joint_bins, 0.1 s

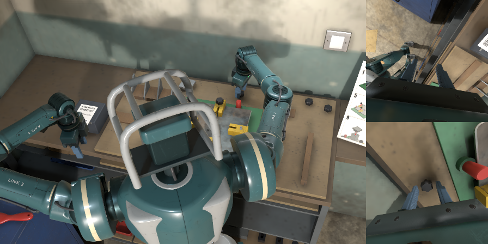R joints 75 35 -79 40 -95 77 138, 620 -370 43, 7 8 -99, -71 70 0, 44. L joints 130 63 -122 123 -73 84 128, 366 265 221, 0 0 -100, 96 -27 0, 48. Torso joints 485. Base. Camera -535 24 1280, 65 -8 -76, -22 -97 -9

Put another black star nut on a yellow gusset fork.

127 128 128 127 128 127 128 102 128 128 128 128 128 128 128 111 128 128 128 128
